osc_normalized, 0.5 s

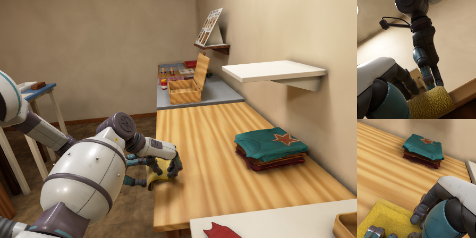R 724 24 35, 0 24 -97, 100 -1 0, 15, tips 22 40 153, 30 76 155, 6 76 154. L 666 70 -2, 96 -7 -25, -25 0 -97, 67, tips 21 -14 153, 30 -102 155, 6 -102 154. Base. Camera 753 -588 493, 5 92 -40, 99 -9 -7

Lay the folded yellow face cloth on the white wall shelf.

[0.000, 0.000, 0.000, 0.000, 0.000, 0.000, 0.71, 0.000, 0.000, 0.000, 0.000, 0.000, 0.000, 0.000, 0.000, 0.000, 0.061, 0.019, -0.001, -0.015, -0.001, 0.000, -0.14, 0.000, 0.000, 0.000, 0.000, 0.000, 0.000, 0.000, 0.000, 0.000, 0.000, 0.000, 0.000]
